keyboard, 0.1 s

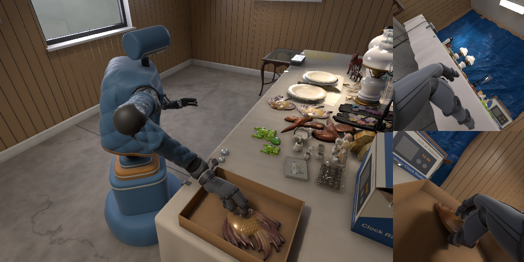R 120 677 502, 39 82 -41, 57 -57 -59, 49, tips 17 13 124, 26 77 124, 6 80 124, -13 40 62. L -79 754 1437, 52 -17 -84, -84 9 -54, 96, tips 17 13 122, 29 -106 123, 6 -107 125, -18 -107 121. Camera 1455, -2 56 83, 100 3 0

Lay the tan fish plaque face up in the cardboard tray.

R> a3 r7 w3 i1 j1 z5 thumb 0 -1 0 index 0 -2 0 middle 0 2 0
